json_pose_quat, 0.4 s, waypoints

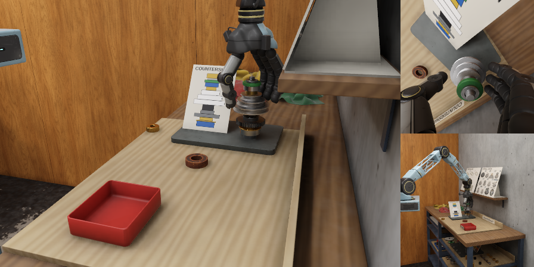R 689 452 138, 1 3 -100, 57 82 3, 88, tips 0 -57 176, 30 54 178, 0 54 178, -30 54 178. Camera 960 -362 373, -42 83 -37, 90 45 -2
{"arm": {"position": [0.689, 0.452, 0.138], "rotation": [0.002, 0.299, 0.954, 0.017], "gripper": 0.088, "thumb": [0.000, -0.057, 0.176], "index": [0.030, 0.054, 0.178], "middle": [0.000, 0.054, 0.178], "ring": [-0.030, 0.054, 0.178]}}

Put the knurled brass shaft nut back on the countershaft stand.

{"arm": {"position": [0.673, 0.462, 0.208], "rotation": [0.003, 0.334, 0.942, 0.018], "gripper": 0.062, "thumb": [0.000, -0.042, 0.176], "index": [0.030, 0.039, 0.178], "middle": [0.000, 0.043, 0.178], "ring": [-0.030, 0.039, 0.178]}}
